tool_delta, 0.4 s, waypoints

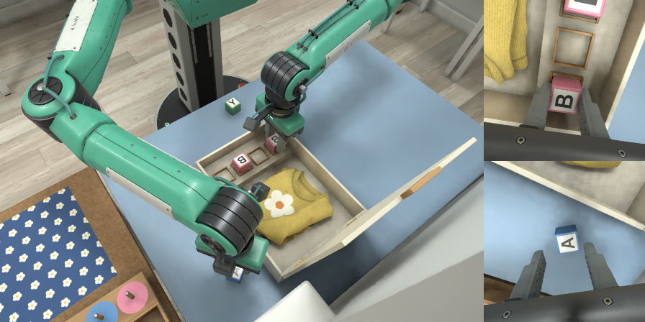R -11 637 172, 1 100 0, 94 -1 -35, 46. L 85 657 467, 0 100 0, -59 1 81, 31. Camera 1474, 1 85 53, 100 -1 0

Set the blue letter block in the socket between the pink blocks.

R500500500 L499500500500500500515
